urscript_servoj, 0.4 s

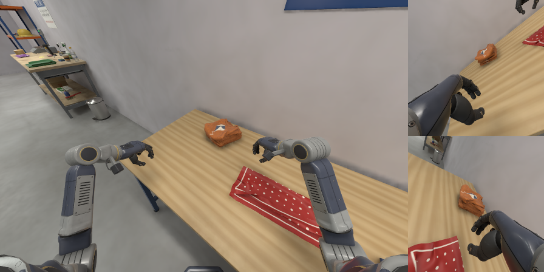R joints 54 42 -49 109 40 -84 1, 527 -247 1003, 16 4 -99, 95 25 17, 28, tips 15 26 124, 23 68 125, 7 68 125, -10 40 66, -21 39 60. L joints 54 35 -37 100 57 -84 -33, 523 262 983, 22 -15 -96, -79 55 -26, 27, tips 15 -26 124, 24 -68 126, 7 -68 125, -10 -40 66, -22 -39 60. Torso joints 595. Base. Head 0 40. Camera 120 2 1465, 76 0 -65, 0 -100 0
servoj([0.9471, 0.7252, -0.8517, 1.8939, 0.7034, -1.4604, 0.0135]) # right
rq_move(182) # right
set_thumb([0.015, 0.026, 0.124]) # right
set_index([0.023, 0.068, 0.125]) # right
set_middle([0.007, 0.068, 0.125]) # right
set_ring([-0.010, 0.040, 0.066]) # right
set_little([-0.021, 0.039, 0.060]) # right
servoj([0.9447, 0.6151, -0.6395, 1.7461, 1.0004, -1.4610, -0.5697]) # left
rq_move(182) # left
set_thumb([0.015, -0.026, 0.124]) # left
set_index([0.024, -0.068, 0.126]) # left
set_middle([0.007, -0.068, 0.125]) # left
set_ring([-0.010, -0.040, 0.066]) # left
set_little([-0.022, -0.039, 0.060]) # left
set_torso([0.595])
set_base([0.000, 0.000, 0.0000])
set_head([-0.0011, 0.7006])

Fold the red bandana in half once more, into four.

servoj([0.9474, 0.7242, -0.8515, 1.8933, 0.7033, -1.4587, 0.0129]) # right
set_thumb([0.015, 0.025, 0.125]) # right
set_index([0.023, 0.067, 0.125]) # right
set_middle([0.007, 0.068, 0.126]) # right
servoj([0.9438, 0.6159, -0.6402, 1.7449, 0.9993, -1.4606, -0.5695]) # left
rq_move(181) # left
set_thumb([0.015, -0.025, 0.125]) # left
set_index([0.024, -0.069, 0.125]) # left
set_middle([0.007, -0.067, 0.125]) # left
set_little([-0.021, -0.039, 0.060]) # left
set_base([0.005, 0.003, 0.0292])
